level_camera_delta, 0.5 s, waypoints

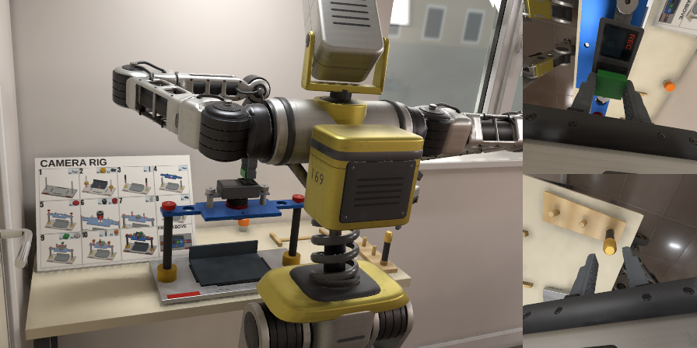R 413 520 1281, 0 100 0, 77 0 -64, 36. L -3 369 1181, -1 100 0, -35 0 94, 37. Base. Camera 668, 2 30 95, 100 -8 0

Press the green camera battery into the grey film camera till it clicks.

R500500500 L491489497500500500490 B500500500
